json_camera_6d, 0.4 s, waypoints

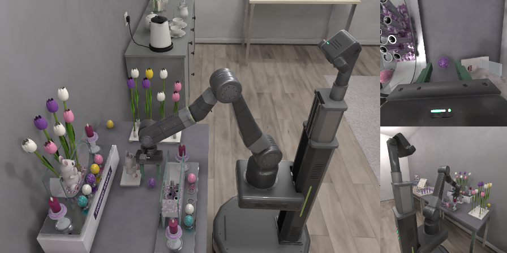R -173 218 1383, 0 91 42, -100 -3 6, 58. Base. Camera 1123, -1 -77 -64
{"arm": {"position": [-0.173, 0.218, 1.383], "rotation": [-0.066, 0.420, -0.905, -0.998, -0.028, 0.060], "gripper": 0.058}, "base": [0.000, 0.000, 0.000]}

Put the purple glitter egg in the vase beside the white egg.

{"arm": {"position": [-0.172, 0.252, 1.408], "rotation": [-0.064, 0.420, -0.905, -0.998, -0.032, 0.056], "gripper": 0.048}, "base": [0.000, 0.000, 0.000]}
